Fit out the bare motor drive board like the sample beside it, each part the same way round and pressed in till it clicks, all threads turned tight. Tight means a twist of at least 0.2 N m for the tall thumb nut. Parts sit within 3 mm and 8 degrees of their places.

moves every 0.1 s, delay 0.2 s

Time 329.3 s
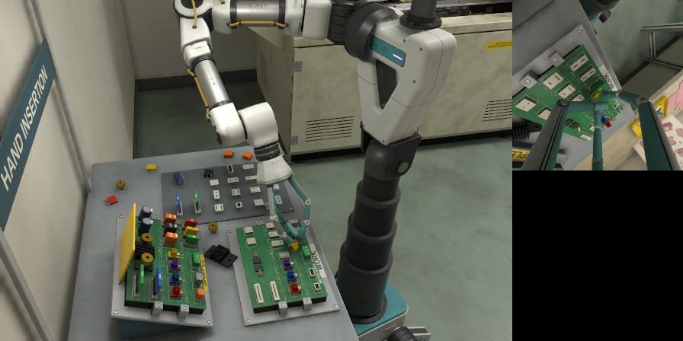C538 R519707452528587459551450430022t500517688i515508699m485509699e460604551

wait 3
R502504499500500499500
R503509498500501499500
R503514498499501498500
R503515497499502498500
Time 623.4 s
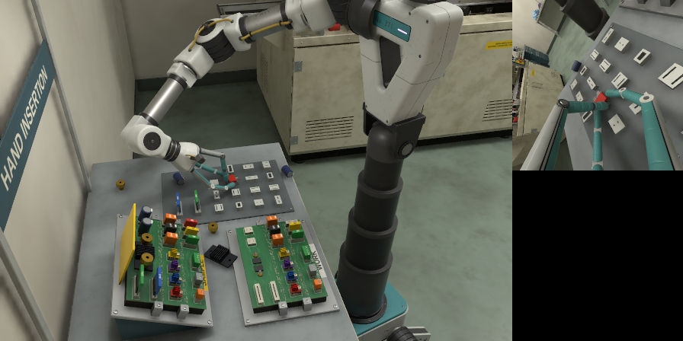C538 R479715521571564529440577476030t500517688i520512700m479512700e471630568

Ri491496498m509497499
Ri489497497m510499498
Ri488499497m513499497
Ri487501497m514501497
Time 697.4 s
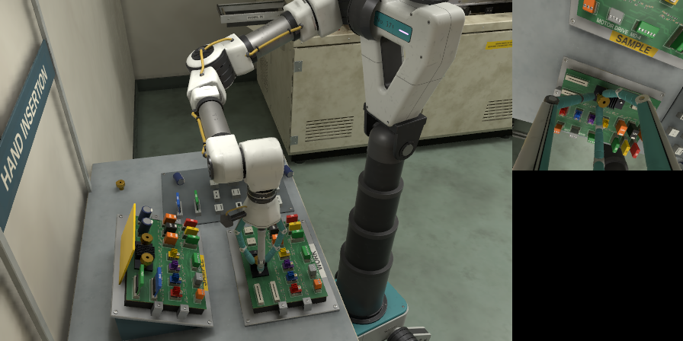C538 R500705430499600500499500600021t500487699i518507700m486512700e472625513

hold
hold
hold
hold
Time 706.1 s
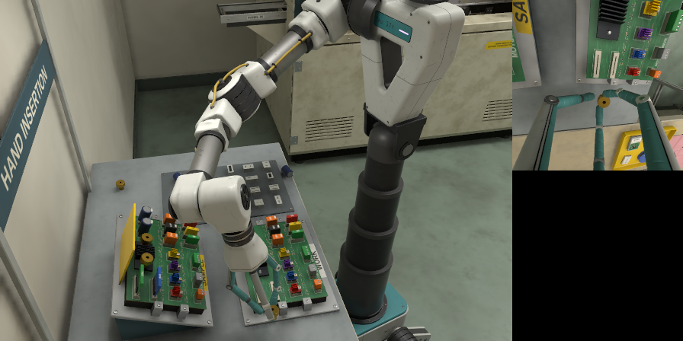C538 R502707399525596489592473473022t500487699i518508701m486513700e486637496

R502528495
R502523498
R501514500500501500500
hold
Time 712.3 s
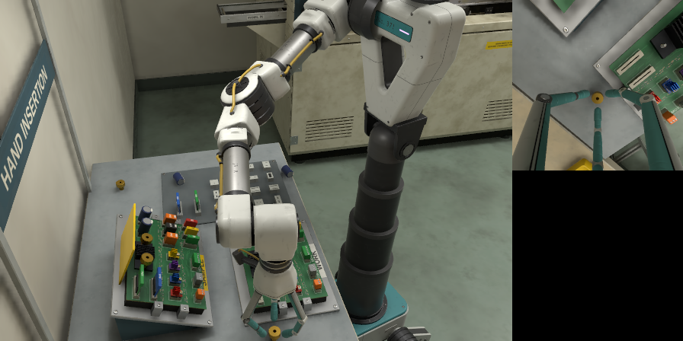C538 R506714394500600500588500547036t500475699i521512700m479512699e494630482

hold
hold
hold
Rt500505501i495497501m504497501
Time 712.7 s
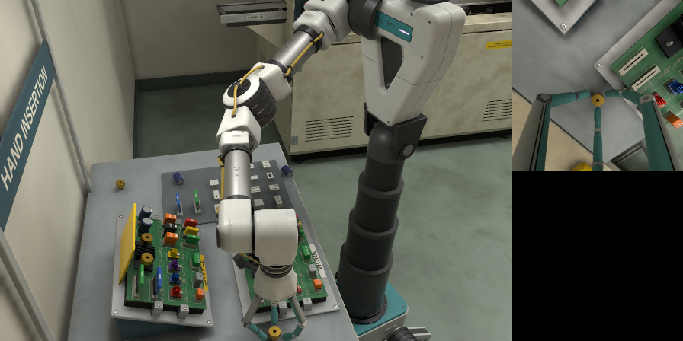C538 R507717393500600500588500547036t500475699i521512700m479512699e495631481

hold
Rt500505501i494497500m505497501
Rt500507499i494497499m506496499
Rt500507499m506497499
Rt500506499i495497499m505497499
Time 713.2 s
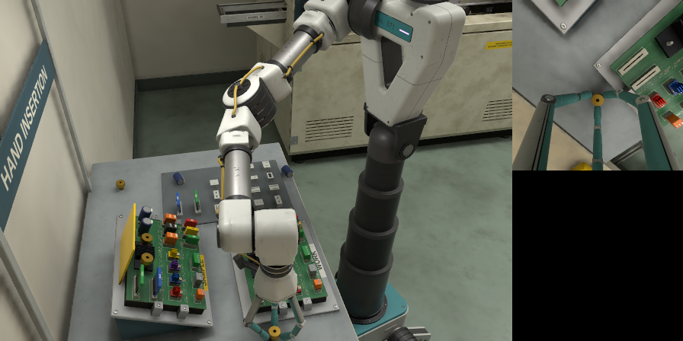C538 R507717393500600500588500547025t500481700i516509700m484509700e495631481

Rt500508499i492495499m507496499
Rt500509498i492495498
Rt500510498i491494497m508494498
Rt500510497i491493497m509493497
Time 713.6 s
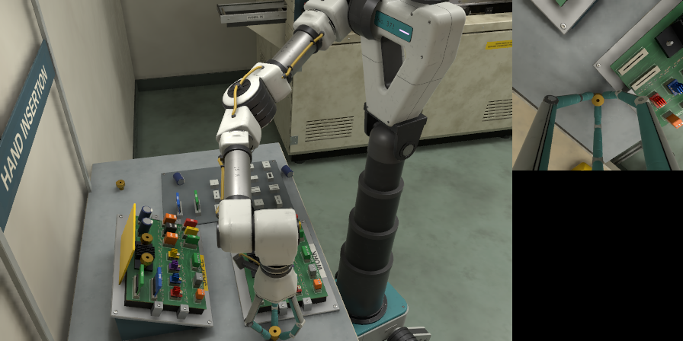C538 R507717393500600500588500547021t500484701i514509701m485509701e495631481

Rm509492497
Ri491492497
hold
hold
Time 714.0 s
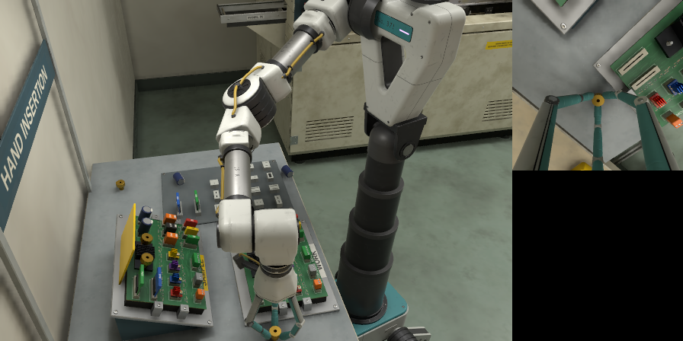C538 R507717393500600500588500547020t500485700i514509701m485509701e495631481

R501496500
R501492500
R501488500
R501487500
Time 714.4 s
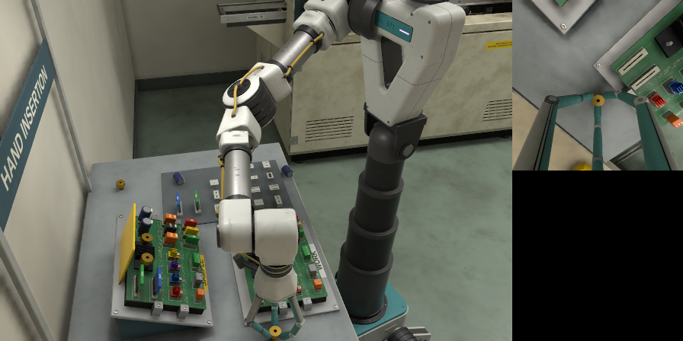C538 R507717393500600500588500547020t500485700i514509701m485509701e495631481

R501490500
hold
hold
hold
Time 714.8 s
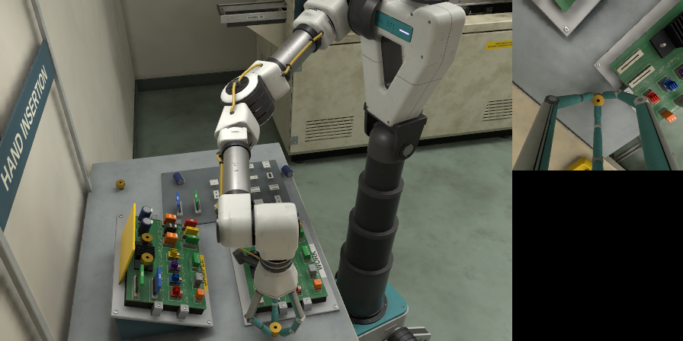C538 R507713393500600500588500547020t500485700i514509701m485509701e494630482

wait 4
R501485503500498501500
R500473508500495501500
R497468520500486500500
R494474534501478500500
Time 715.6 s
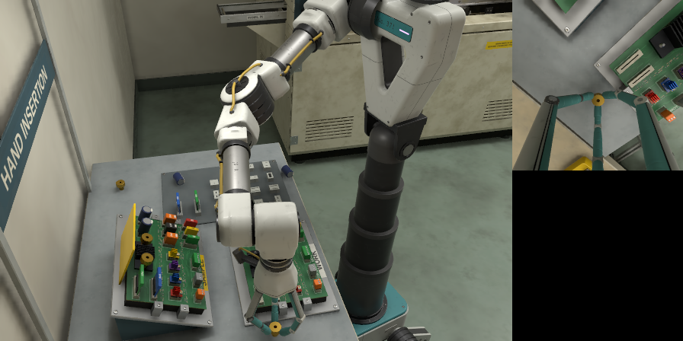C538 R507712393500600500588500548020t500485700i514509701m485509701e494629482

R492479543501471500500
R492482548501468500500
R492483549501467499500
R492483549501467499500e473496543
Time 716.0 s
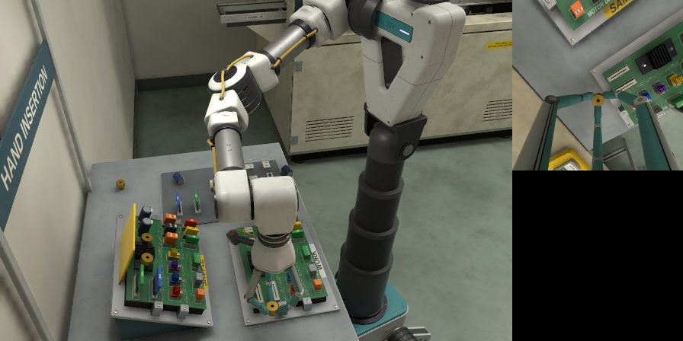C538 R505704402499600500577501564020t500485700i514509701m485509701e485626489

R492484548501468499500
R493486545500469500500
R494494539500473500500
R495504532501478500500
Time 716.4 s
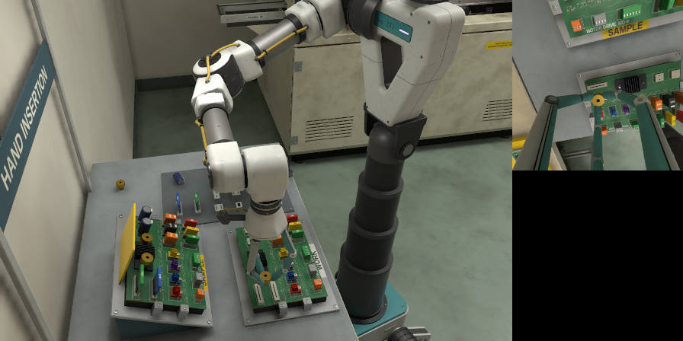C538 R502699417500600500549500587020t500485700i514509701m485509701e476624503

R497515520501486500500
R499521510
R501518503
hold
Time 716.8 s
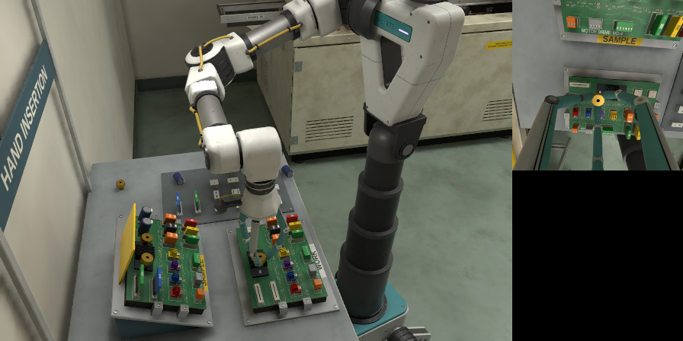C538 R499698428500600500526500597020t500485700i514509701m485509701e471624513

hold
hold
hold
hold
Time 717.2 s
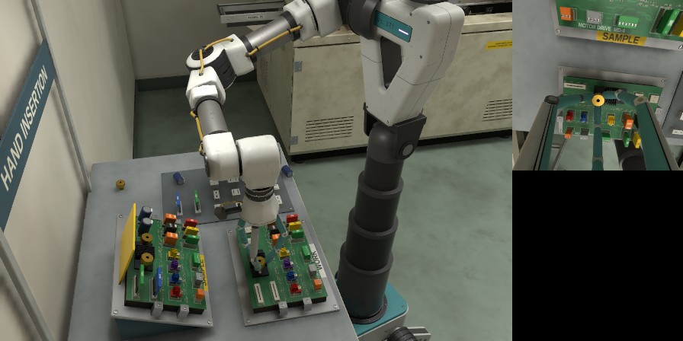C538 R499703430500600500522500597020t500485700i514509701m485509701e472626514

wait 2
R502501499500500499500
R502502498501500499500
R502503498
hold
R502502499
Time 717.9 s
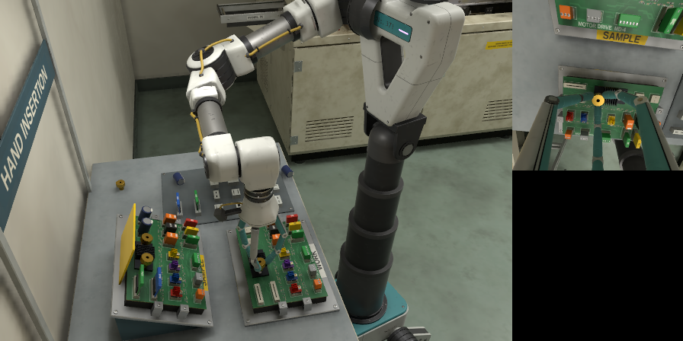C538 R499704429501600500522500597020t500485700i514509701m485509701e472626514

R501502500
R501503500
R501504500
hold
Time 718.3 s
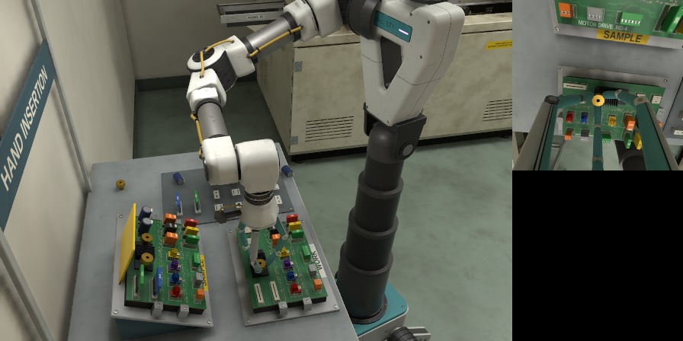C538 R499705429501600501522499597020t500485700i514509701m485509701e472626513

hold
hold
R501501499500522500500
R501501499500545500500
R501501500501563501500
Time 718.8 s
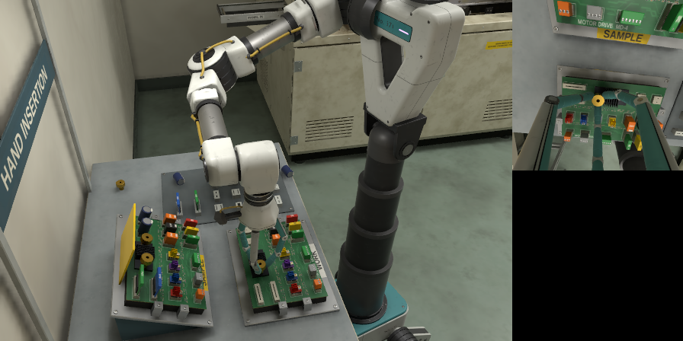C538 R499706429501600501522499597020t500485700i514509701m485509701e472627513

R501500500501570501500
R501500499501572501500
R501500499501573501500
R502500499501574501500
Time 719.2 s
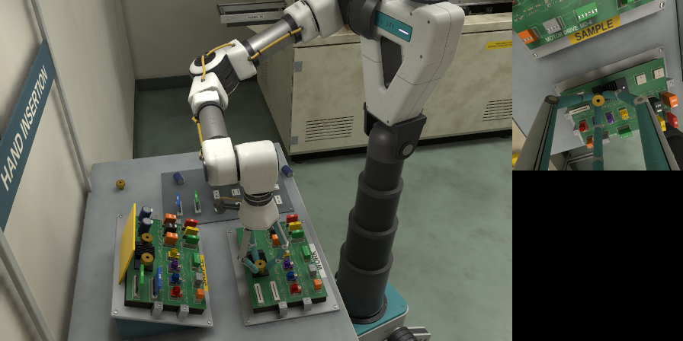C538 R499706429501600501570499571020t500485700i515508701m486509701e473630514

R502501499501574501500
R502500499501574501500
R502500499501573501500
R501500499501573501500
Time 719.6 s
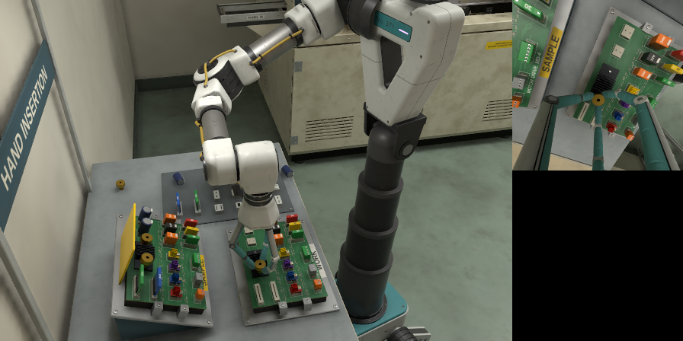C538 R499706429501600501600499499020t500485700i516507701m487509701e476635514

R501500499501570501500
R501500499500551501500
R501500499500530500500
hold
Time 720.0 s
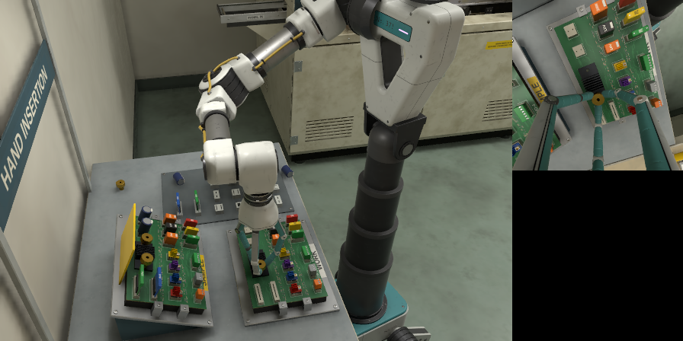C538 R499706429501600501569500428020t500484701i516506701m487509701e479641515

R501500499500504500500
hold
hold
R502499499
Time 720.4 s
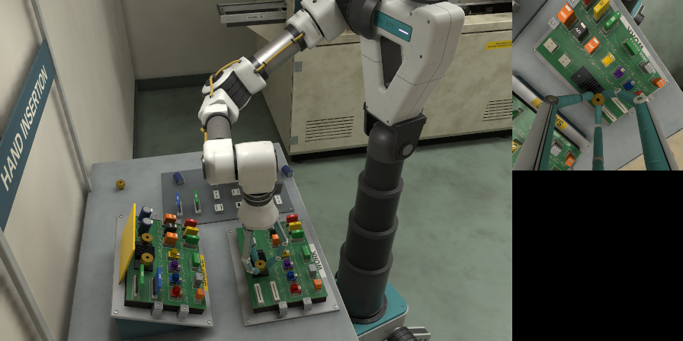C538 R499706429502600501548500412020t500484701i516506701m487509701e480643515

R502497499
R501496498
R501495498
hold
hold
